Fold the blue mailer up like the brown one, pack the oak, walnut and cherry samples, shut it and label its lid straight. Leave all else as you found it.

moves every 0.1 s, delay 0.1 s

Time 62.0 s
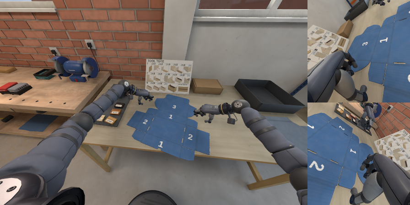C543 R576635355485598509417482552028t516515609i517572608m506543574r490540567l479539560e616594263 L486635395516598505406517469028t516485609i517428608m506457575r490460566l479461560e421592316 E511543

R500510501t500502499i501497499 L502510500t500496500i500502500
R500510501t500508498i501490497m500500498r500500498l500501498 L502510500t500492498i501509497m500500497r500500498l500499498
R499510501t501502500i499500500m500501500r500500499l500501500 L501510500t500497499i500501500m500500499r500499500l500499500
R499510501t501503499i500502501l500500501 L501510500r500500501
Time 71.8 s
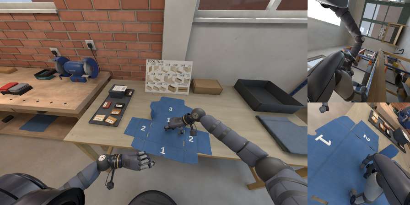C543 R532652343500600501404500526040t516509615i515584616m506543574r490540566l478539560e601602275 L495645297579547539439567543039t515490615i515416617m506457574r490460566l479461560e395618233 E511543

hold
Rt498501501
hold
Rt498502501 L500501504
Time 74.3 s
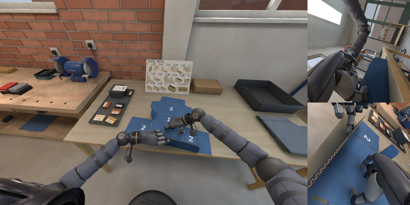C543 R532652342500600501404500527040t515509615i514585616m506543574r490540566l478539560e601602275 L515633323580548536440567544038t516490616i515416617m506457574r490460566l479461560e409627264 E511543

Ri502500501 L505510521e512503511
L504511518t496502500
L503512515
L502508510t498503500
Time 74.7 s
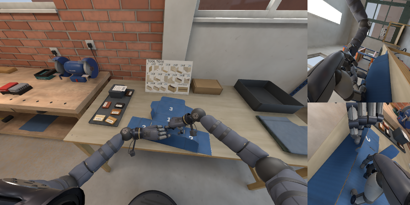C543 R532652343500600501404500527040t514510615i515585617m506543574r490540566l478539560e601602275 L517636330580547536441567544037t513488615i515416617m506457574r490460566l479461560e414628268 E511543

L501505506
R501513500t499503502i502499501 L500499499t499505501
L497492491
L495490484t500505501
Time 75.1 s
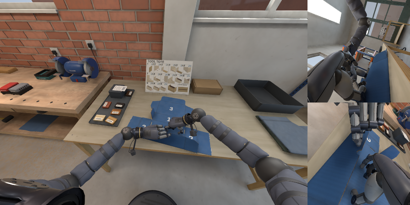C543 R532652343500600501404500527040t514510615i516585617m506543574r490540566l478539560e601602275 L517636329580548537440567544037t513489615i515416617m506457574r490460566l479461560e412627266 E511543

L494492481t501505500
Rt499503501i500499500 L495496479
L495500479
Ri500499500 L495504479t501502500e488497482
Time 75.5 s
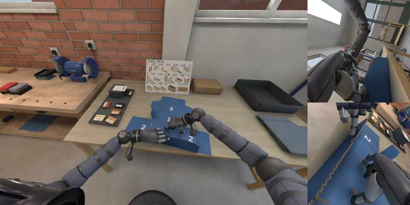C543 R532652343500600501404500527040t514509615i516585617m506543574r490540566l478539560e601602275 L515633320580547537440567544041t514493616i515416617m506457574r490460566l479461560e407626259 E511543

L493507482499500500500t501500500e489496483
L484507494493499500500t501498500e487494488
Ri500498500 L475505507487498500500e484491495
L470505514484497500500t500498500
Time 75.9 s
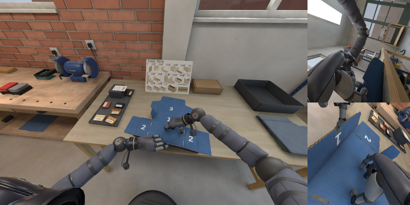C543 R532652343500600501404500527040t514509615i516585616m506543574r490540566l478539560e601602275 L509635314580550534440570539041t515492616i515416617m506457574r490460566l479461560e401624254 E511543

L469505516483497501500
Rt500503502 L470505515483497501500
L470505515483497501500
L470505515483497501500e484486505
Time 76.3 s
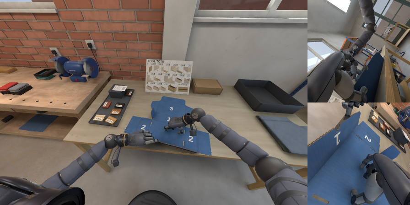C543 R532652342501600501404500526040t514509615i515585616m506543574r490540566l478539560e601602275 L496637319578558525438576518039t515491616i515416617m506457574r490460566l479461560e394619255 E511543

Ri499498501 L470505516483497501500e484486506
L470505516484497501500e486487506
L472504514485498501500e488488505
Rt501504501 L483503509490498500500e492492503
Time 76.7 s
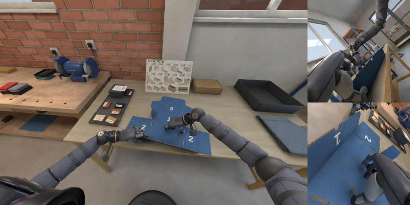C543 R532652342501600501403500526040t514509616i515584616m506543574r490540566l478539560e601602275 L482639325576564513436577497039t515491616i515416617m506457574r490460566l479461560e388613257 E511543

L495502504e497497501
Ri500499500
Rt502505501 L501501502
hold
